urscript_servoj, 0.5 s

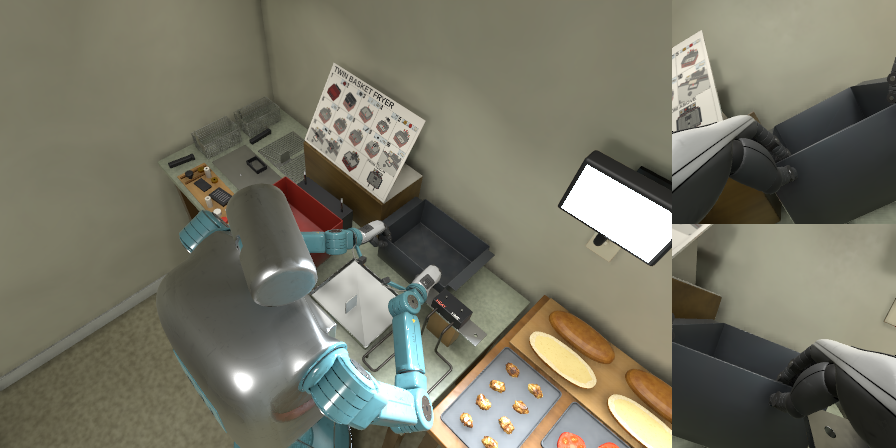R joints 29 20 -51 92 -22 -46 84, 565 -62 923, 47 33 -82, 88 -18 44, 1, tips 15 37 124, 21 53 125, 4 53 125. L joints 27 24 -46 95 -17 -46 74, 565 114 922, 46 -25 -85, -89 -13 -44, 0, tips 15 -40 123, 21 -52 125, 3 -53 124. Torso joints 396. Base. Camera -145 -442 2139, 41 47 -78, 75 -66 -1
servoj([0.5068, 0.3418, -0.8961, 1.6015, -0.3773, -0.7981, 1.4694]) # right
rq_move(253) # right
set_thumb([0.015, 0.037, 0.124]) # right
set_index([0.021, 0.053, 0.125]) # right
set_middle([0.004, 0.053, 0.125]) # right
servoj([0.4629, 0.4275, -0.8107, 1.6655, -0.2891, -0.7952, 1.2964]) # left
rq_move(255) # left
set_thumb([0.015, -0.040, 0.123]) # left
set_index([0.021, -0.052, 0.125]) # left
set_middle([0.003, -0.053, 0.124]) # left
set_torso([0.396])
set_base([0.000, 0.000, 0.0000])

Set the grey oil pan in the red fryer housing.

servoj([0.4576, 0.3347, -0.8690, 1.6154, -0.5241, -0.7439, 1.5309]) # right
rq_move(255) # right
set_thumb([0.016, 0.052, 0.119]) # right
set_index([0.020, 0.044, 0.121]) # right
set_middle([0.004, 0.046, 0.122]) # right
servoj([0.4109, 0.4194, -0.7877, 1.6784, -0.4618, -0.7356, 1.3882]) # left
set_thumb([0.023, -0.085, 0.092]) # left
set_index([0.018, -0.020, 0.104]) # left
set_middle([0.005, -0.037, 0.114]) # left
set_base([0.000, 0.000, -0.0001])
